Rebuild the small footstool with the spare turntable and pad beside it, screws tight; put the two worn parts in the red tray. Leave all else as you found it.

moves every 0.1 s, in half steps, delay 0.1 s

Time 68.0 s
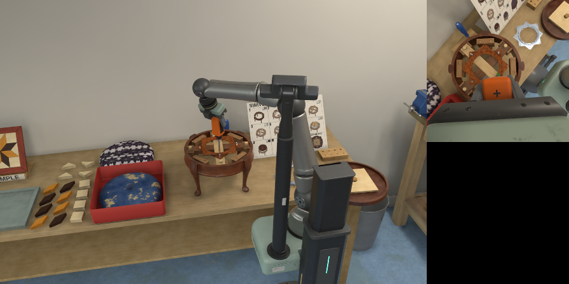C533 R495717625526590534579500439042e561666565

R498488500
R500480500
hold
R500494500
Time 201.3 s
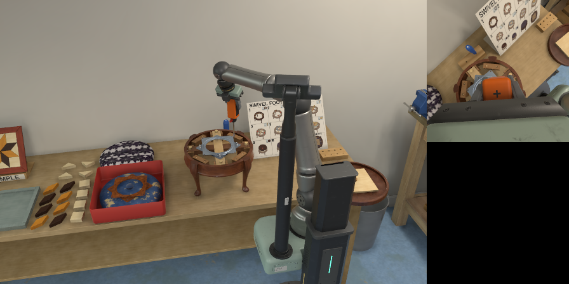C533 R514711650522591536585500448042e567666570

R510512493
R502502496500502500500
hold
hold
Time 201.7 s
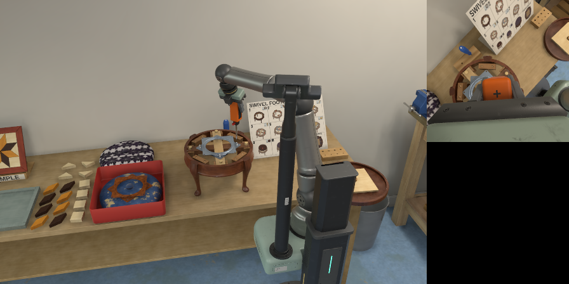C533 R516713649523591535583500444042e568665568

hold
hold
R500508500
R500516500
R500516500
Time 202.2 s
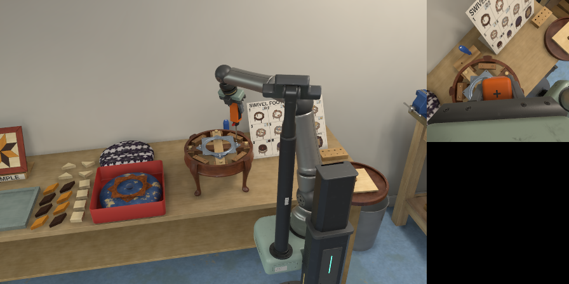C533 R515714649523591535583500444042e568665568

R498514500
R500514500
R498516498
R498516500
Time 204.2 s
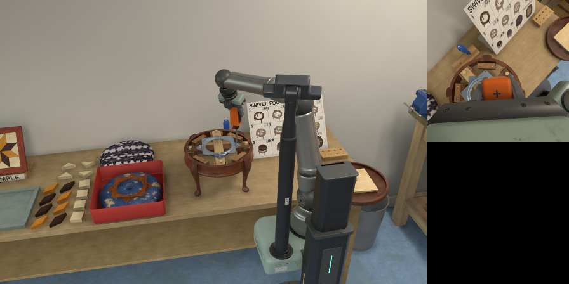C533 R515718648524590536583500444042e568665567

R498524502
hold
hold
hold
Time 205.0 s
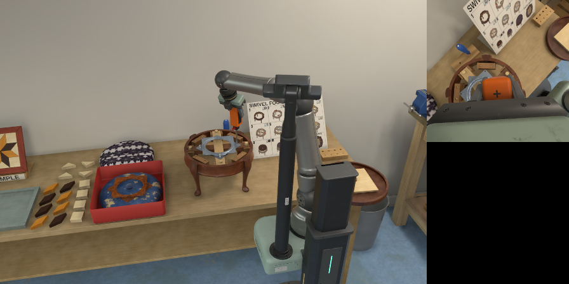C533 R515719648524590535583500444042e568665567

R500514502
R502514502
hold
hold
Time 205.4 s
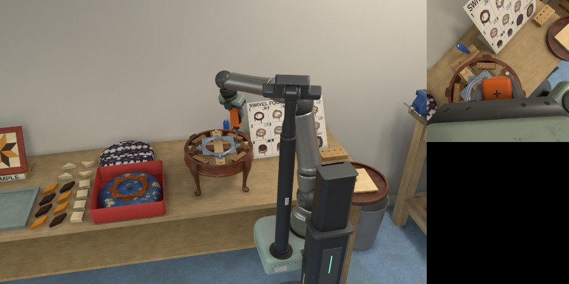C533 R516720649523591535583500445042e569665567

hold
hold
hold
hold
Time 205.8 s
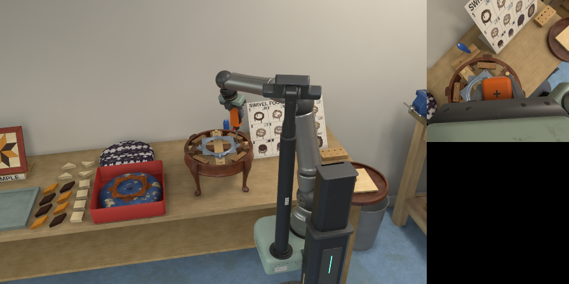C533 R515720649523591536584500446042e569665567

R500508502
R500502502498502500500
R500500502498496500500
R500500502500490500500
R500498500500488500500
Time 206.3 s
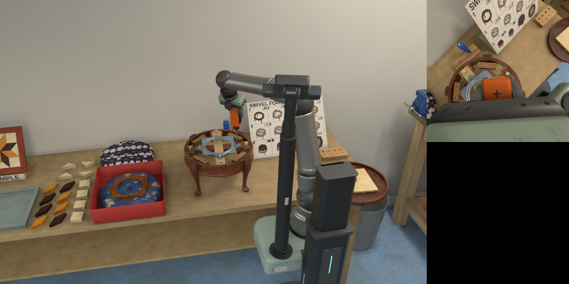C533 R515720649522591535585500447042e569665567

R500494500500490500500
R500488500
R500482500500498500500
R500486500
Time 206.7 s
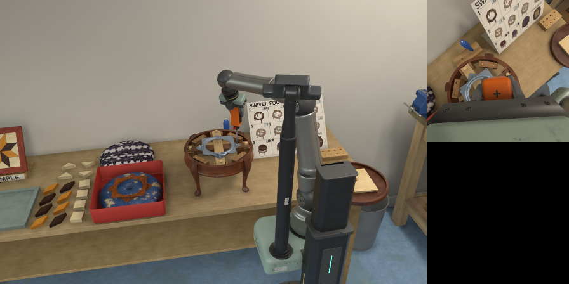C533 R515719649520591537588500453042e570665566

R500494498
hold
hold
hold
R496484494
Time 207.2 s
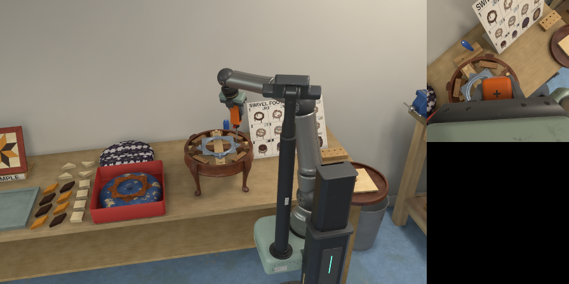C533 R515717649519591537589500454042e570665566

R487470487
R471468466500502500500
R456472447500504500500
R443480434
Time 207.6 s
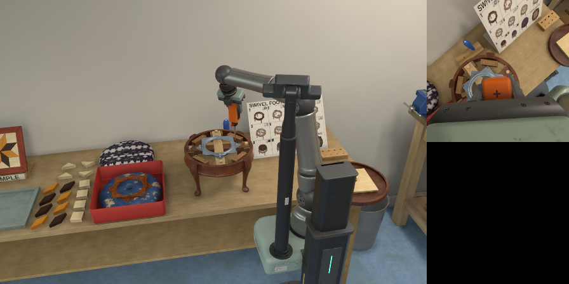C533 R512712645519591537588500453042e569665565

R440488430500502500500
R443498434500504500500
R451506442500504500500
R467514460
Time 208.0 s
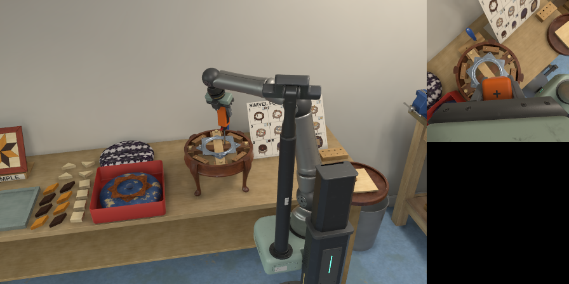C533 R500710631520591537587500451042e566665565

R482518479
R493512492500500500500
hold
R500498498
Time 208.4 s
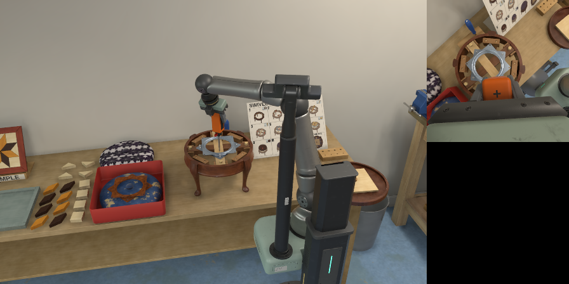C533 R495713625521591536587500450042e564666565

hold
hold
R500506500
R502514500
R502518500
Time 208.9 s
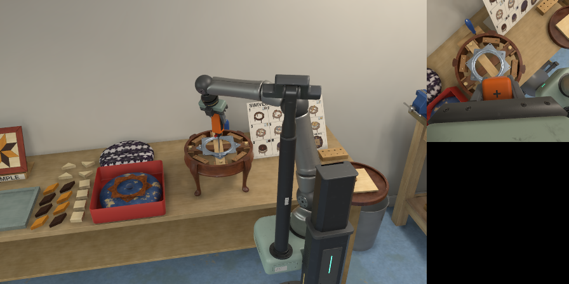C533 R495714625521591536587500450042e564665565

R500516498
R500514498
R500512500
R498514500
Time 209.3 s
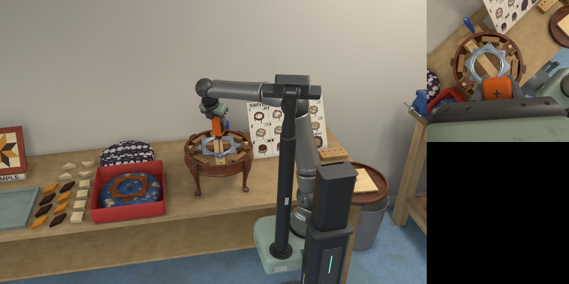C533 R495717625521590537587500450042e564665564

hold
R498516502
R500516502
R500518502
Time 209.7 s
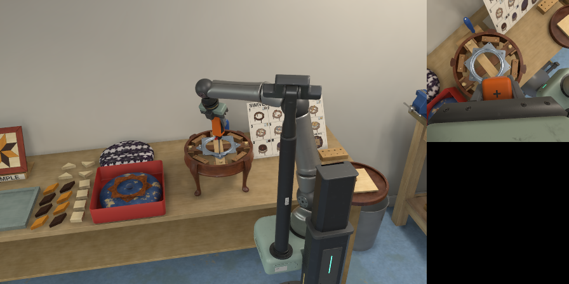C533 R495717625521590537587500450042e564665564

hold
R498518502
R498518502
R498518502
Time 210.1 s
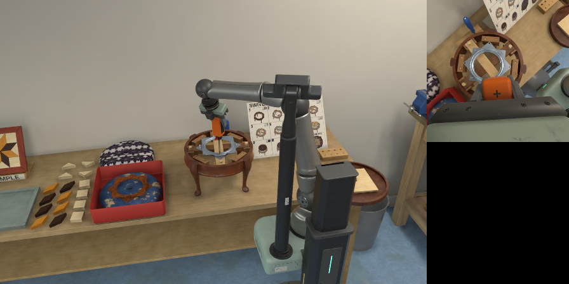C533 R495718625521590537587500450042e564665564

R498518502
R498518502
R500520502
hold
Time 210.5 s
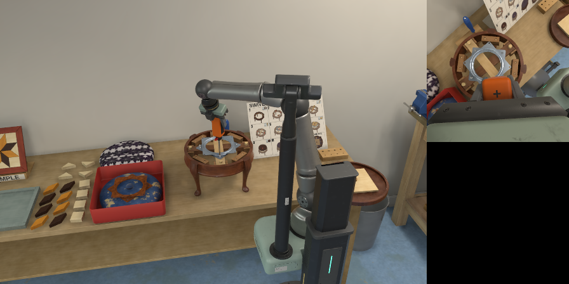C533 R495718625521590537587500450042e564665564

R498520502
hold
R498520502
R500520502
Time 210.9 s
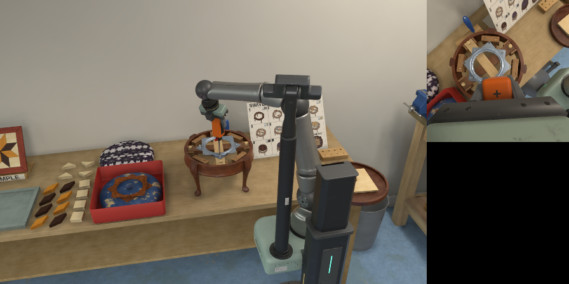C533 R495719625521590537587500450042e564665564

hold
hold
R498518502
hold
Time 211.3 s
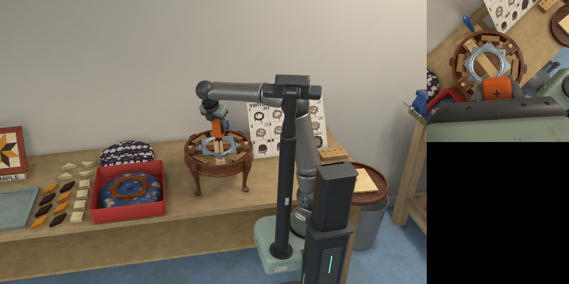C533 R495719625521590537587500450042e564665564

hold
hold
hold
hold
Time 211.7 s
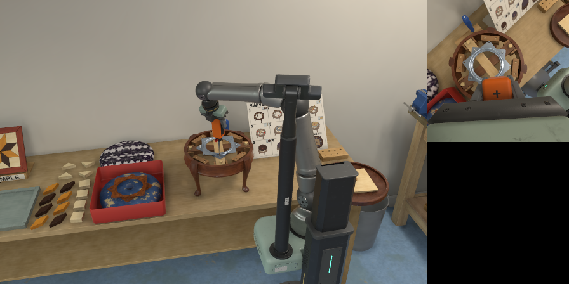C533 R495720625521590537587500450042e564665564

hold
hold
R502512500
hold
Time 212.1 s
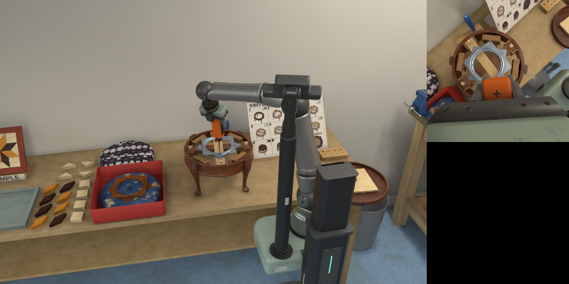C533 R495720625520591537588500452042e564665564

hold
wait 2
R500506502
R500502502498502500500
R500500502500496500500
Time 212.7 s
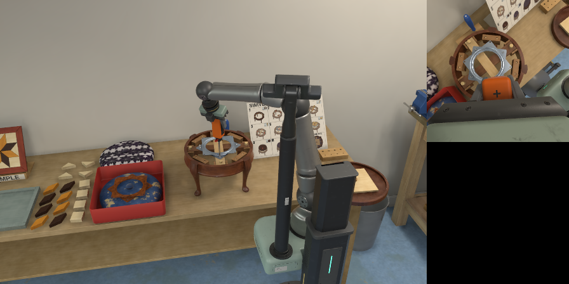C533 R495720625520591537588500452042e564665564

R498500502500490500500
R498498502500488500500
R498494500500488500500
R500486500
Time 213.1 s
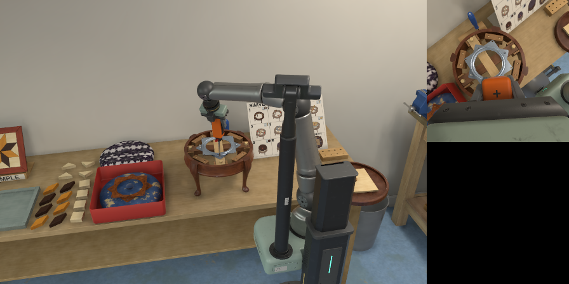C533 R494720625518591538591500459042e565665563

R502482500
R500488500
hold
R500498500
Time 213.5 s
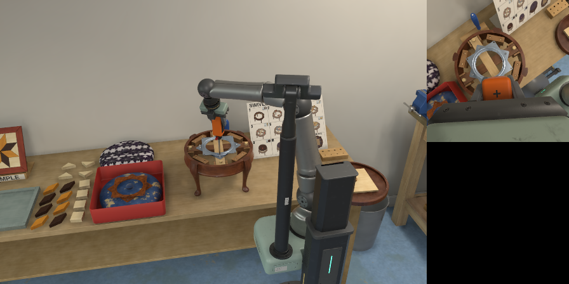C533 R494717625517591539592500460042e566665563

hold
R500496500
R494484504500498500500
R487472511500496500500
R466470527500494500500
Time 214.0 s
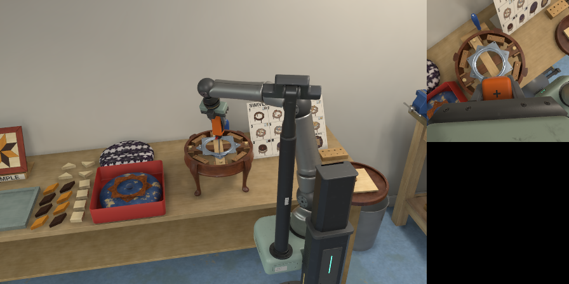C533 R494716626517591539592500461042e565665563

R445472544500490500500
R432482557500488500500
R430488558500488500500
R434498555502488500500
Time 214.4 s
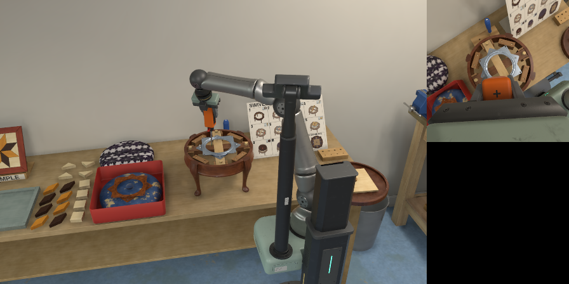C533 R484710634514591539594500467042e556669573

R442508549502488500500
R460514533500492502500
R479518518500496502500
R492510507
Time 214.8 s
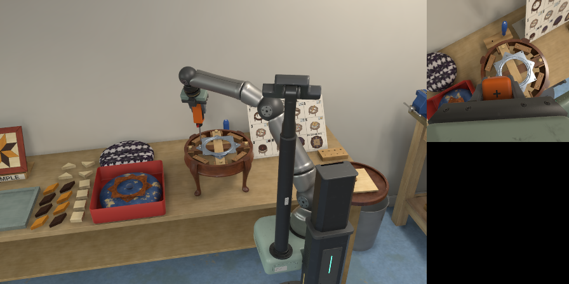C533 R471711645511591540597500474042e544678582

hold
hold
hold
R502506498
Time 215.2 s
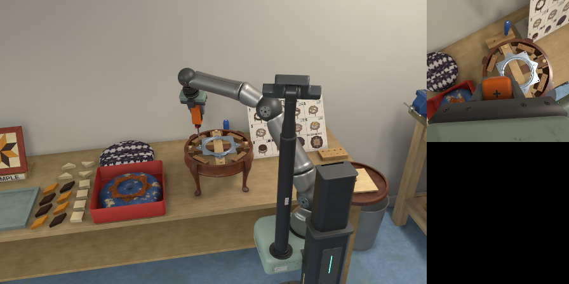C533 R470713646510591541597500475042e543678583

R502516498
R502518498e508498505
R500516498
R500514500
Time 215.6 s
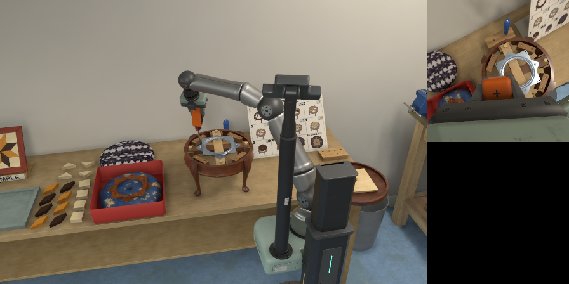C533 R470716645510591541597500475042e545678583

R500514498
R500516500
R498518502
R498518502
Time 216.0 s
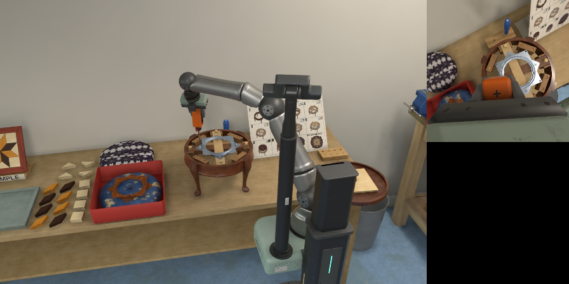C533 R471717645510590542597501475042e546677583

hold
R498520500
hold
R498520502
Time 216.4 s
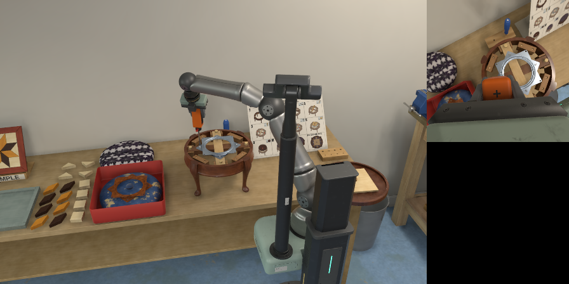C533 R471717645510590542597501475042e545677583

R498522502
hold
R498522502
hold
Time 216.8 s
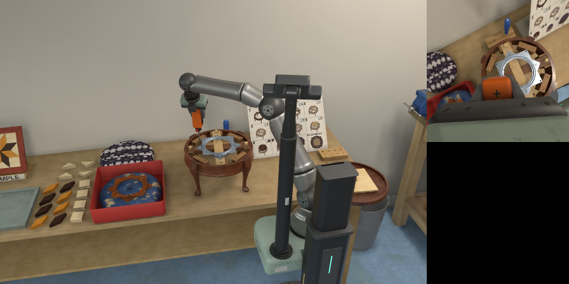C533 R471718645510590542597501475042e546677583

R498522502
hold
R498522502
hold
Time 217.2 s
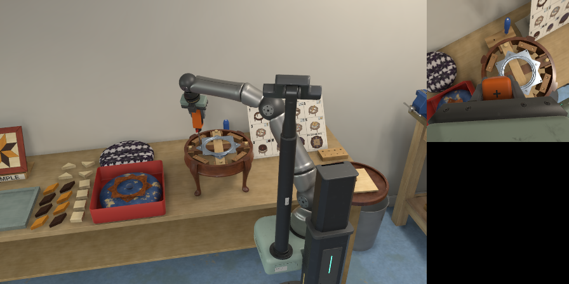C533 R471718645510590542597501475042e546677583

R498522502
R498522502
R498522502
hold
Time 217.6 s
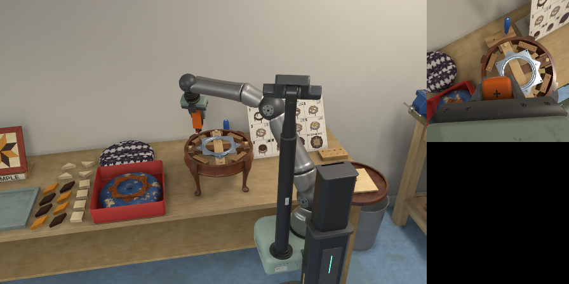C533 R471719645510590542597501475042e546677583

hold
hold
hold
hold
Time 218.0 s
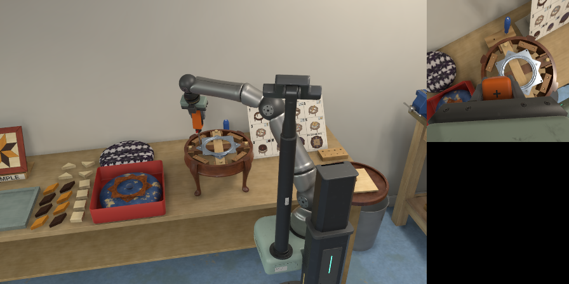C533 R471719645510590541597501475042e546677583

hold
hold
hold
hold
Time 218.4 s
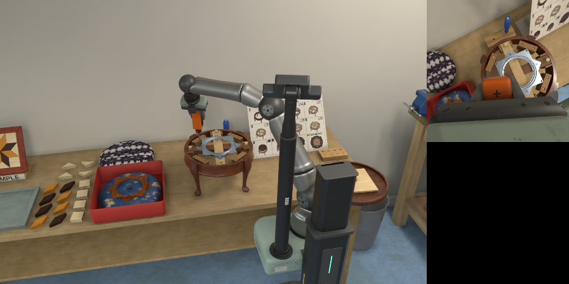C533 R470720645510591541597500475042e546677583

hold
hold
hold
hold
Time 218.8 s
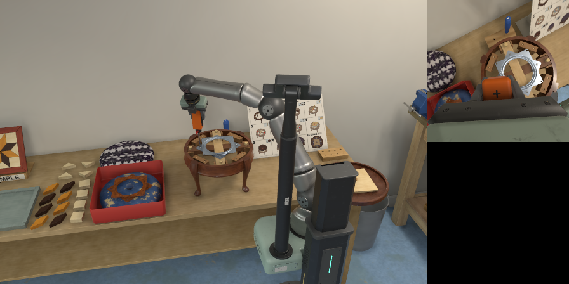C533 R470720645510590541597500476042e546677583

R500512502498502500500
hold
hold
R502506500498504500500
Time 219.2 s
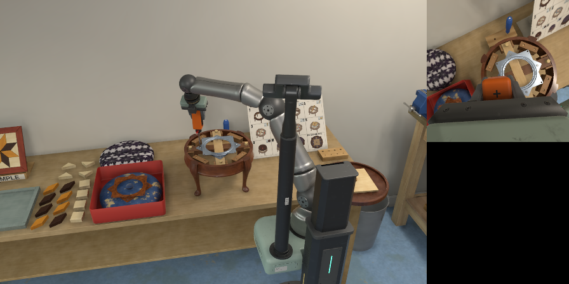C533 R470720646509591541598500478042e546677583

R502502500498502500500
R500500500498496500500
R500500500500492500500
R500498500500490500500
R498494500500490500500
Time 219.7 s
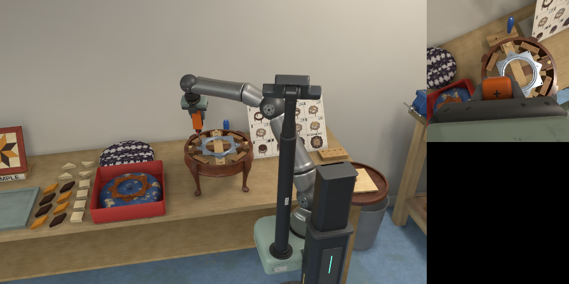C533 R470720646508591542598500481042e547676583

R500486500
R500482500500498500500
R500488498
hold
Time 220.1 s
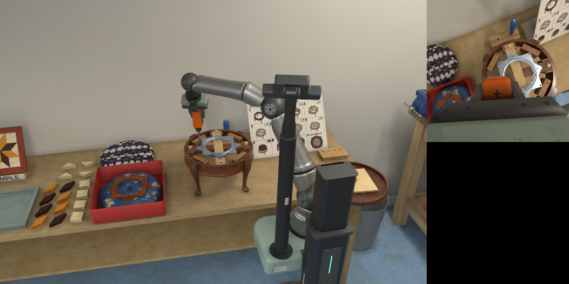C533 R470717646506591542599500486042e548676583

R500496500
hold
R500496502
R503482508500498500500
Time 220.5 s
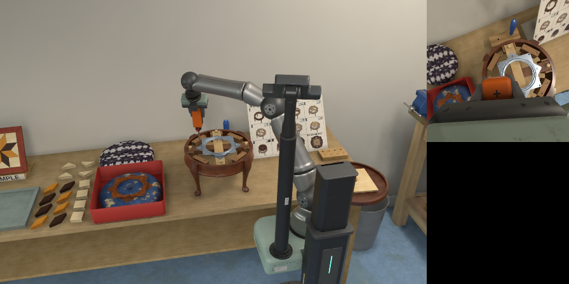C533 R470717646506591542599500486042e548676583

R506466520500496500500
R514462547500494500500
R522466575500492500500
R527478594500492500500
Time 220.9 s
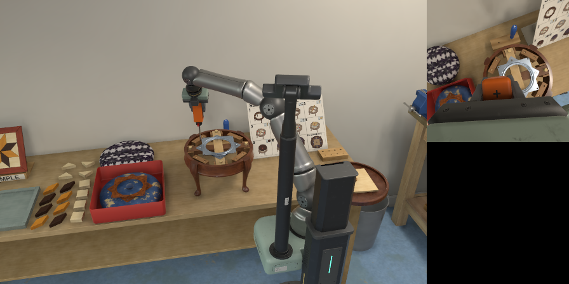C533 R472711651504591542599500489042e547678585

R530488598500492500500
R530500600502492500500
R530510600502492500500
R525524594502492500500
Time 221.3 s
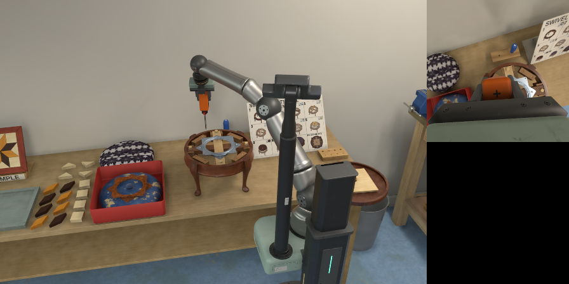C533 R478709672502591542600500495042e544685595

R521540589500492500500
R516556579500492500500
R510572571500492500500
R501580560502492500500
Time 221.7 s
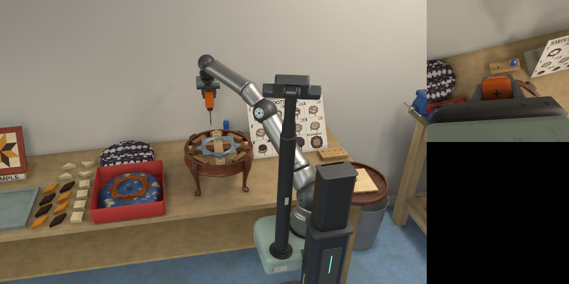C533 R483717692499591541600500501042e542695607

R494586555502492500500
R491586545500492500500
R489584537500494500500e504534530
R492568523500496500500e508522519
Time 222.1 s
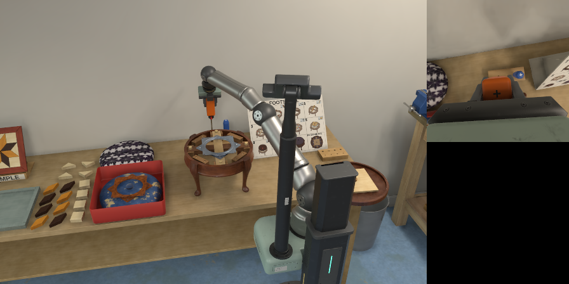C533 R482736704497591542600500507042e542702614

R497548510
R500520500500498500500
R500504498
hold
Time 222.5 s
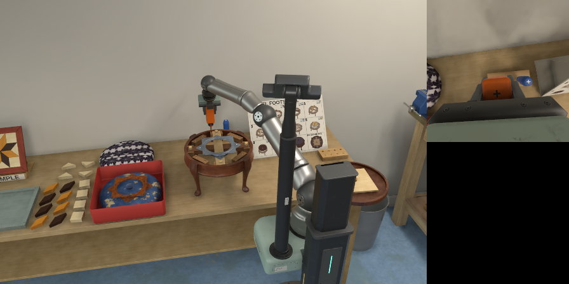C533 R481748708496591542600500510042e544705617

hold
R500510500
R500524500
R500536500
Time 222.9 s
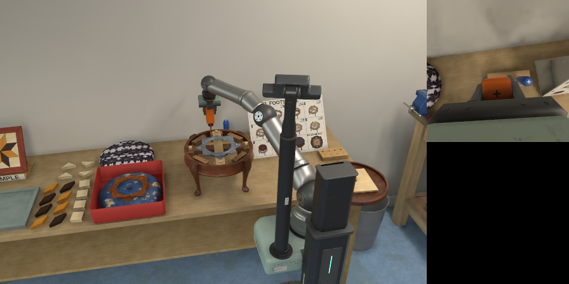C533 R481748708496591542600500510042e544705617

R500542498
R500552498
R500556498
R502546498
